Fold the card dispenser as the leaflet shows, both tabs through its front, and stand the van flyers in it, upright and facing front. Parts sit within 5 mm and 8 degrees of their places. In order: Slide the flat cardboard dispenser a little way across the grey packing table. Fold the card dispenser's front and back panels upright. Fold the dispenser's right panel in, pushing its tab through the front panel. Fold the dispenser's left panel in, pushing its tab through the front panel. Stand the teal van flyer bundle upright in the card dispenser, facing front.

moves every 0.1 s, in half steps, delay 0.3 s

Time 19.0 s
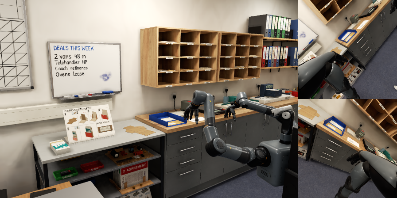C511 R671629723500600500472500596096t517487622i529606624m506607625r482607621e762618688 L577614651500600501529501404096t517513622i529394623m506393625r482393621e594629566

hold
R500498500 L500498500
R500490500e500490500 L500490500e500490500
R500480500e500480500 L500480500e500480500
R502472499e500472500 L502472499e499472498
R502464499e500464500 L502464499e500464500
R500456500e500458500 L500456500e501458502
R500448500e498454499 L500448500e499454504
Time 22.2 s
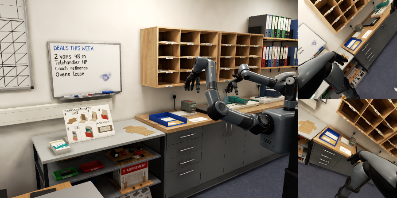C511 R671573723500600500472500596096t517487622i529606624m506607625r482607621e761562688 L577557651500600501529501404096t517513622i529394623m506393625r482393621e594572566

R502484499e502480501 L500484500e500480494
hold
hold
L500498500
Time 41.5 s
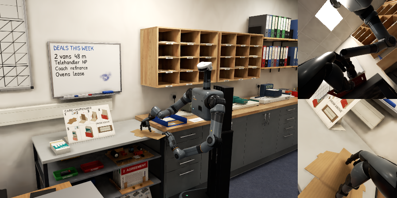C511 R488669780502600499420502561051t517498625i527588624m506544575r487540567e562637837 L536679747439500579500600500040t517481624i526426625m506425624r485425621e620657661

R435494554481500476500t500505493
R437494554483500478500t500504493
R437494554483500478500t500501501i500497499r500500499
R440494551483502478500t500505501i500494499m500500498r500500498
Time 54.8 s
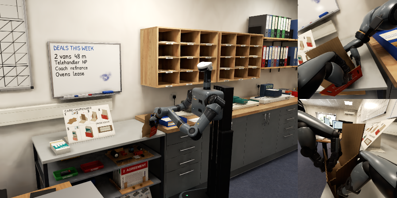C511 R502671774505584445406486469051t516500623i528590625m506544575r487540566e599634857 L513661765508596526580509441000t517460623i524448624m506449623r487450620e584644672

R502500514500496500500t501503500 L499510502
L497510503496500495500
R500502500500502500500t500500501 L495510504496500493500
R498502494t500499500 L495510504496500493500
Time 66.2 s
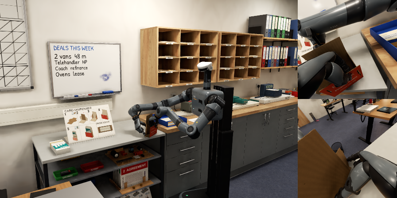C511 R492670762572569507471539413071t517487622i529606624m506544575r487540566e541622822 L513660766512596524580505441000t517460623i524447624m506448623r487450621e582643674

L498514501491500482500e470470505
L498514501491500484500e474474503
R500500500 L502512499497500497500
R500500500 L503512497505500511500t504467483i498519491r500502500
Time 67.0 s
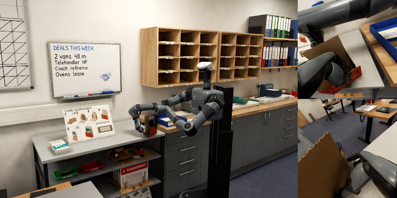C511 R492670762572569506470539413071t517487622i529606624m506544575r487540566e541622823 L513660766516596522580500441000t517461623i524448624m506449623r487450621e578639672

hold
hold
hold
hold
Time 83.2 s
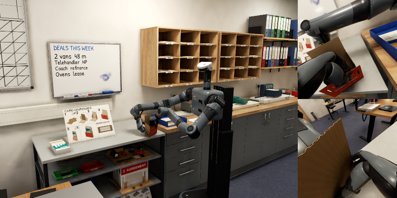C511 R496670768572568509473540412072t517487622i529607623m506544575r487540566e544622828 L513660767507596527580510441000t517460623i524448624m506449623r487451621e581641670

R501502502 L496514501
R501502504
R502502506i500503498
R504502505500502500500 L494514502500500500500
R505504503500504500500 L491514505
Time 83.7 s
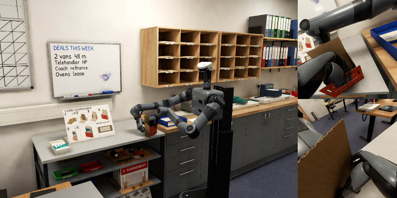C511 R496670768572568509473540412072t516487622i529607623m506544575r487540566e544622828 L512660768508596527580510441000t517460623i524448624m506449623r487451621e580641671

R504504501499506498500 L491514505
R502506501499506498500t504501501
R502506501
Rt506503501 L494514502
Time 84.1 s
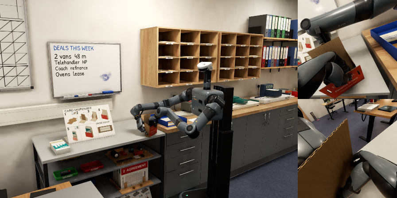C511 R496670768573568507471540413073t513486621i529607623m506544575r487540566e545622829 L511660768507596527580510441000t517461623i524449624m506449623r487451621e580641672

Rt507503501
Rt508504502
Rt508504502
R502504499500500500500t509504502 L496514501
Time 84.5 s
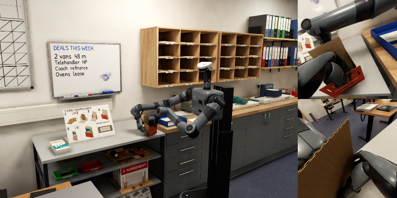C511 R496670769573568506471540413073t513485621i529607623m506544575r487540566e545623830 L511660768508596527580510441000t517461623i524449624m506449623r487451621e580641672

R501504498500498500500t509504502 L500514500498500499500
R499504496500496500500t509504502 L502514499
R497504497500496500500t508505502 L502512499499498496500
L502512499
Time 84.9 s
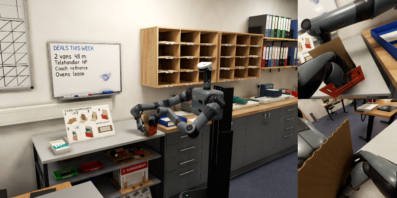C511 R496671769573568507472539412073t516486621i529607623m506544575r487540566e544623829 L512660768508596527580510440000t517461623i524449624m506449623r487451621e580641672

R499500498502500501500 L502512499499500498500i499517492m500506496r500505497
Rt504506502
R499500498500500500500t503506502
R499502498t502505501
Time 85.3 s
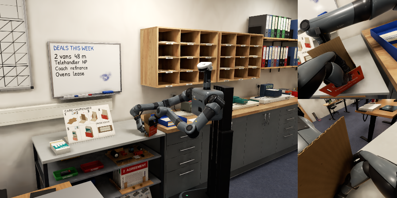C511 R496671769573568509474539412073t520486621i529607623m506544575r487540566e544622828 L512660768509596526580509441000t517461623i524448624m506449623r487450621e580641671

Rt501502500
Rt500499499
R498502499t500495499
Rt499495499
R496502501
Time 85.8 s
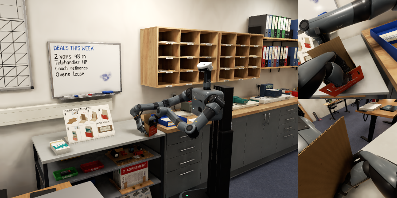C511 R496671768573568509475539412072t519486620i529607623m506544575r487540566e544622828 L512660768509596527580509441000t517461623i524448624m506449623r487450621e580641671

R495502504t499500500
Rt499504502
L500512500
hold
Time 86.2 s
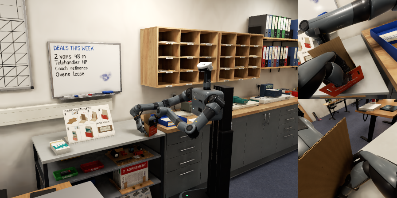C511 R495671768573568509474539412076t518483619i529606623m506544575r487540566e543622827 L512660768509596527580509441000t517460623i524448624m506448623r487450621e580641671

Rt499502502i500504498
hold
Rt500502501 L499514502
L495514504
L495514504500500500500
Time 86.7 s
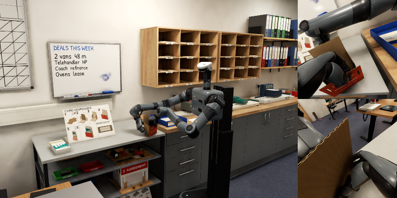C511 R495671769573568509474539412072t517487622i529607623m506544575r487540566e543622827 L512660768509596527580509441000t517460623i524448624m506448623r487450621e580641671

L495514504
R498502501500502500500 L497514503
R500502500 L497514503498498501500
R502502501500504500500t501502501
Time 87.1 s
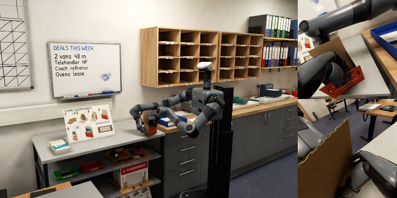C511 R495671769573568509474539412072t516487622i529607623m506544575r487540566e543622827 L511660769508596527580510441000t517460623i524448624m506449623r487450620e580641672

R502502501500506500500t502502501i500502499
R502504501500508500500
R504506501500508500500t504503501 L497514503500500500500
R505506503500506500500t505503501i500502498 L495514504
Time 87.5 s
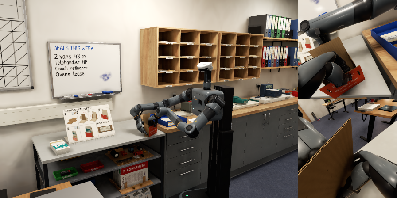C511 R495671769573568507472539413072t514486621i529606623m506544575r487540566e544623828 L511660769507596527580510441000t517461623i524448624m506449623r487450620e580641672

R506506500500506500500t506504502i500502499 L494514502498500499500
Rt507504502
Rt508505502
Rt509506502 L496514501
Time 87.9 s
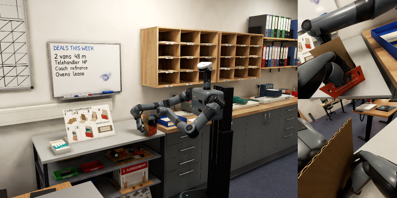C511 R495671769573568505469540414073t513485621i529606624m506544575r487540566e545623829 L511660769507596527580510441000t517461623i524448624m506449623r487450620e579641672

Rt509506503i500504498
Rt510507503
Rt510507503
Rt511507503
R506504500t511507503i500504498
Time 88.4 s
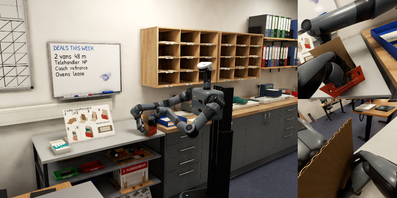C511 R495671769573568505469540414073t514485621i529606623m506544575r487540566e545623830 L511660769508596527580510441000t517461623i524448624m506449623r487450621e579641672

R509504502500502500500t511508503
R509506502t512507503 L496514501
R509506502500500500500t512507503 L498514499t505466482i499518490r500504498
Ri500503498
R506506498500500500500 L498514499
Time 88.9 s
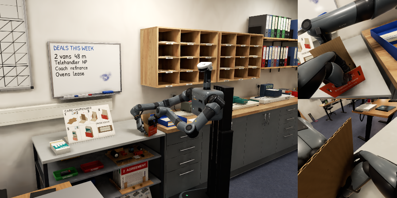C511 R495671770573568506470540413072t516487622i529607623m506544575r487540566e545623830 L511660769508596527580510440000t517461623i524449624m506449623r487450621e579641672

R506506498
L498514499
Ri500501499
R507506496502506499500i500501499 L496514499
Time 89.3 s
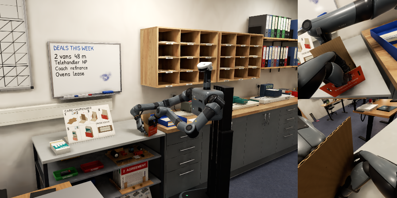C511 R496671770573568506471539413072t519488622i529608622m506544575r487540566e545623829 L511660769508596527580510440000t517461623i524449624m506449623r487449621e579641672

R507506496502508499500t507505502i500501499 L494514500
R507506496500508500500i500501499 L492514502
Ri500501499
hold
hold
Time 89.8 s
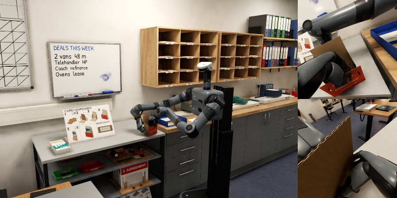C511 R496671770573568505469539413073t517487622i529607623m506544575r487540566e545623830 L511660769508596526580510440000t517461623i524449624m506449623r487449621e579641672

L496514499499498498500
R506504498t508508503 L498512499
R504504499502502499500 L499512498
R502506499 L501512498498500499500
R500506500501500502500i500502498 L503512497
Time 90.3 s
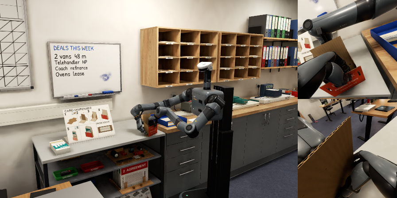C511 R496671770573568504469539413072t517487622i529607623m506544575r487540566e545623830 L511660769508596527580510441000t517461623i524449624m506448623r487449621e579641672

R500504500 L503510497
Rt504507502
L502510499
Rt499502500
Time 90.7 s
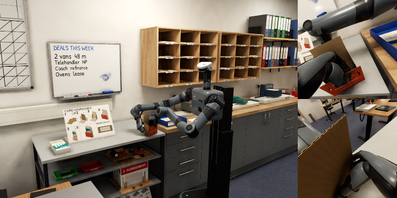C511 R496672770573568505469539413068t523491623i529607623m506544575r487540566e545623830 L512660769508596526580509440000t516460622i524448624m506448623r487448621e580641672

Rt498501500i500503498
Rt497500500
Rt497498500
Rt497497499 Lt506468483m500508496
Rt497497499
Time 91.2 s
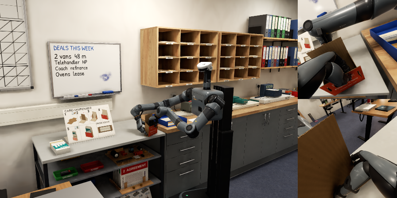C511 R496672770573568505469539414067t521492623i529607623m506544575r487540566e545623830 L512660769508596526580509440000t516460622i524448624m506448623r487448621e580641672

Rt498498499
R500500500500502500500t499498499 L500512500
R502500499500504500500 L498512501
R502502499500506500500i500504498 L497512503
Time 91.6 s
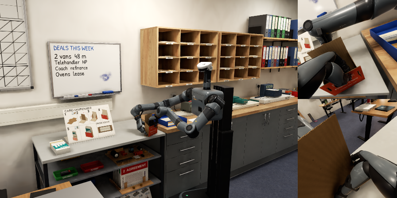C511 R496672770573569505469539414070t518489622i529607623m506544575r487540566e545623830 L512660769508596526580509440000t517460622i524448624m506448623r487448621e580641672

R502502499499508498500 L497512503500498500500
R502502499499508498500 L497512503
R504500499500508500500 L497514503502500499500
Ri500501500
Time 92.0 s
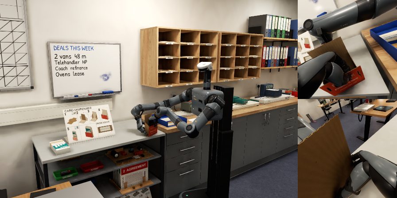C511 R496672770573569502466539415072t517487622i529607623m506544575r487540566e547623832 L512660769508596526580510440000t517460622i524448624m506448623r487448621e580641672

Rt502501501i500499501
Rt503501501
Rt504501501
hold
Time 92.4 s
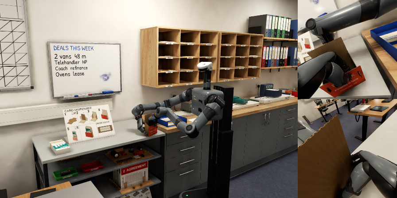C511 R496672769573568500462540416072t514487621i529607623m506544575r487540566e547624833 L511660770507596527580511441000t517460622i524448624m506448623r487448621e580641672

R496504501t505502501 L500512500500498500500
R492504502 L500510500501498502500
R484500503499496502500t504502501 L498510501501500502500
R478496502499488502500 L498508501501500502500
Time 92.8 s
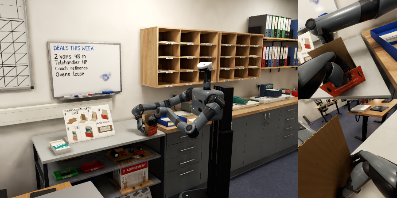C511 R496672770573568500463539416071t516487622i529604624m506544575r487540566e547624832 L511660770507596528580511441000t517460622i524448624m506448623r487448621e580641672

R473490506497478503500t500501500 L500508500
R469488507493470506500t498499500 L500506500502500501500t504473487i499517492m500507496r500505498
R467486510492468509500 Lt502488496i499507497m500503499r500502499
R470484513493474510500 Lt500501500i500499500m500499500r500499500
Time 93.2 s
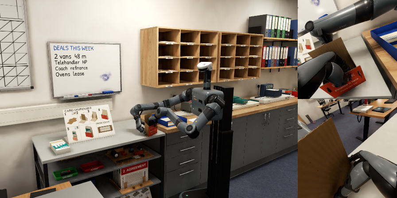C511 R492671771572569505470538412069t519489623i529604624m506544575r487540566e543622828 L511660770505596528580513441000t517460622i524448624m506448623r487448621e580642672

R478482517489494514500t499500500 Lt500501500
R489482520486516517500 Lt500499500i500501500
R497484524484526517500 Lt500500499i500500499
R498482523484528517500e544502571 L501500502t500501500i500499500m500498500r500498500
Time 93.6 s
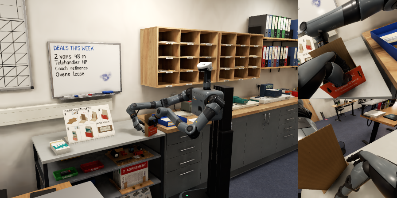C511 R485668773565575511482529406070t517487622i529604624m506544575r487540566e539619823 L511661769505596529579514441000t517462623i524446624m506446623r487447621e581642672

R488464510489524518500 L500486500t500507500i501491500m500491501r499492499
R476442490495518520500 L502468499t500504500i501494500m500495500r499493500
R466426470504510520500 L508448493t500508500i501492500m500492500r499491500
R460416457509502518500 L514432485t500502501i500497501m500497501r500495500
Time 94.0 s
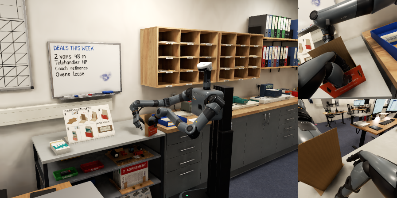C511 R484663777554584491461516409070t517487622i529604624m506544575r487540566e548619837 L511660770505596529580514441005t517464623i524443624m506443623r487445621e581642672

R461412451511496518500 L517434466498490501500t500507501i501493501m500492501r499492500
R463410450512496519500 L515446444498480499500t500502501i500498501m500497501r500497500
R466408449512498519500 L505466430497472497500t500507500i501493500m500493500r499493500
R468408449512498519500 L495486426496468495500t500501500i500500499m500499500r500500501
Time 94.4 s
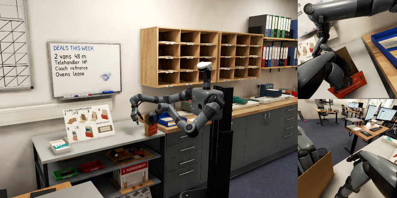C511 R474643768540592495456515411070t517487622i529604624m506544575r487540566e543613834 L514646765503596529582514445022t517472624i525434625m506434624r486434621e579639669

R472410448514496519500 L488496429496464495500t500505500i500495500m500495500r500495500
R474408447514496519500 L484498430496464495500t500501500i500499500m500499500r500499500
R481408443512496521500 L482498437496464495500t500506500i501494500m500494500r499494500
R489410441512496521500 L477498444496464495500t500501500i500499500m500499500r500499500
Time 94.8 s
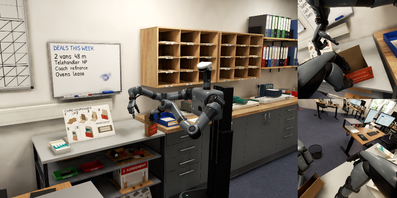C511 R467623757526596506456517412070t517487622i529604624m506544575r487540566e535603824 L512642749499596527594510467030t517476624i526430625m506430625r485430621e584640663

R497410440514498521500e482442451 L472500454497464497500t500505500i501495500m500495500r500495500
R503408439514498521500e486440452 L468502461495464497500t500501500i500499500m500499500r500499500
R509410439512496521500 L463502467494464495500t500506500i501494500m500494500r499494500
R513414438514496521500 L462504471496464495500t500501500i500499500m500499500r500499500
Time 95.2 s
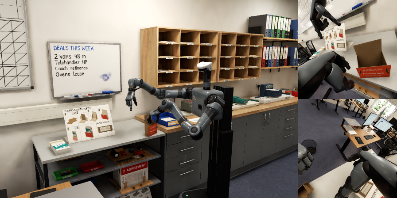C511 R464603744511598516455519413070t517487622i529604624m506544575r487540566e529591813 L507642737495597525600506493038t517480624i526426625m506426625r485426621e585641661

R519414436514496521500 L461504472497464497500t500506500i501495500m500495500r500495500
R527416434514496521500 L461504472495464497500t500501500i500499500m500499500r500499500
R533418434512496521500 L461502472495464497500t500506500i501494500m500495500r499494500e475484516
R537420435512498519500 L461502472497464497500t500501500i500499500m500499500r500499500
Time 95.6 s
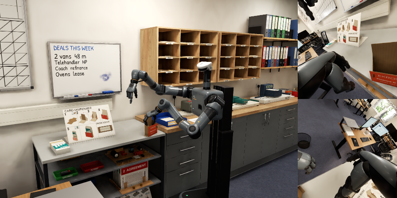C511 R467584731495596526454521414070t517487622i529604624m506544575r487540566e528579800 L498643730493598521598503520046t517484624i526422625m506421625r485422621e581639665

R539420434512498519500 L461502472497464497500t500506500i501495500m500495500r500495500
R541422434514496521500 L461504472495464497500t500501500i500499500m500499500r500499500
R546426435514496519500 L461504472495464497500t500506500i501494500m500494500r499494500
R546426437512496519500 L461502472497464497500t500501500i500499500m500499500r500499500
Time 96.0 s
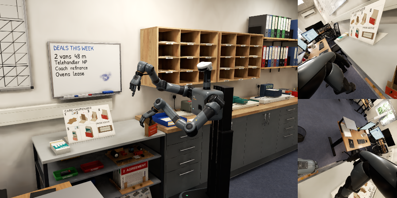C511 R474568719482592534453523415070t517487622i529604624m506544575r487540566e530567787 L490643725491598517590501543052t516487624i527419625m506419625r484418621e576636669

R529450458508498514500 L461502472497464497500t500507500i501494500m500494500r499494500e472468519
R512482484 L463504473497466497500t500511500i501490500m500490500r499490500e468458511
L472504483498476499500t500515500i501488500m500485500r499485500e479470506
L488502495t501516498i501487500m500483500r499484500
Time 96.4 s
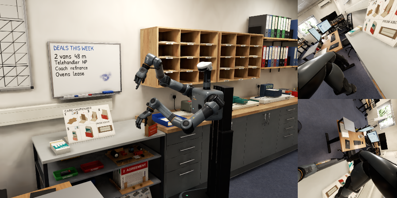C511 R482554706470586542452524416070t517487622i529604624m506544575r487540566e537556774 L482644718490599512575500566061t516492624i527415625m506414625r484414621e570630675

L498500501t501511497i501491499
Li501493498r499494499
Lt500503499
Lr500499500
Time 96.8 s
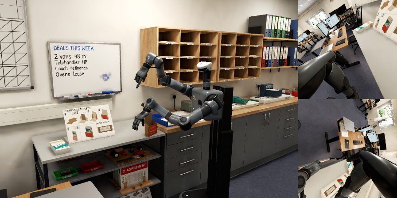C511 R481554707470586542452524416070t517487622i529604624m506544575r487540566e537556773 L478645716490599510568500574096t517510623i529398625m506395625r482395621e568627676

R498500501 Lm500499500
Li500499500
hold
hold
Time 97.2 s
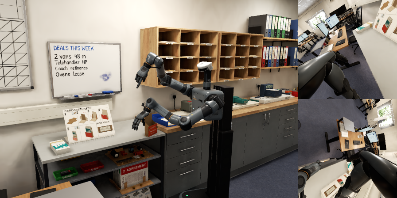C511 R482554706470586542452524416070t517487622i529604624m506544575r487540566e537556773 L478645716490599510568500573096t517513622i529394623m506393625r482393621e568627676

R502498499
hold
R500500500
hold
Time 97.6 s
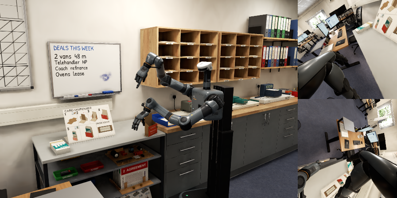C511 R482553706470586542452524416070t517487622i529604624m506544575r487540566e537556773 L478645716490599510568500573096t517513622i529394623m506393625r482393621e568627676

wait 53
Lt500504499i500495498m500498499r500499500
Lt500511495i501487493m500491495r499495497
Lt500518490i502485490m500487491r499486492
Lt500518487i502480484m500480485r498484489
Lt500512490i501488489r498484487
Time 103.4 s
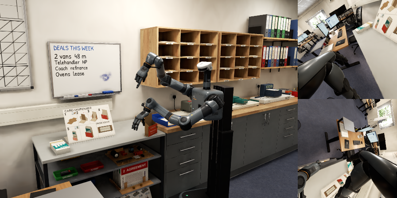C511 R482554706470586542452524416070t517487622i529604624m506544575r487540566e537556773 L478645716490599510568500573096t517515621i529391622m506392624r482392621e568627676

Lt500506494i501493494m500490492
Lr499493494
hold
hold
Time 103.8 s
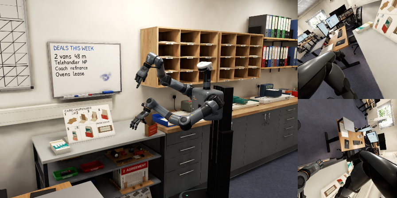C511 R482554706470586542452524416070t517487622i529604624m506544575r487540566e537556773 L478645716490599510568500573096t517535608i532371607m506370609r480373607e568627676

B503500501
B507500504
B512500507
B517500509
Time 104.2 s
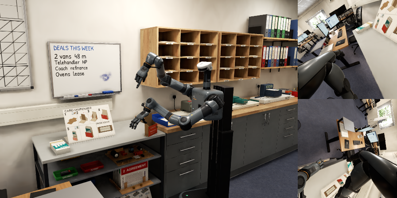C511 R482553706470586542452524416070t517487622i529604624m506544575r487540566e537556773 L478644716490599510568500574096t517537607i532370606m506369608r479369604e567627676

B522500511
B526500514
B531501517
B535501519
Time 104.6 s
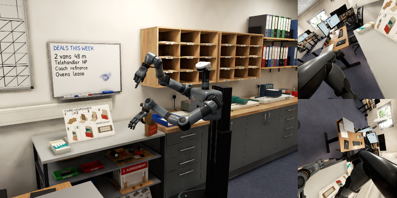C511 R477553702469586541453524415070t517487622i529604624m506544575r487540566e530556769 L473644712489599509566500575096t517537607i532370606m506369608r479369604e562627672

B539501519
B543501520
R499500498 L499500498 B547501523
B551501525
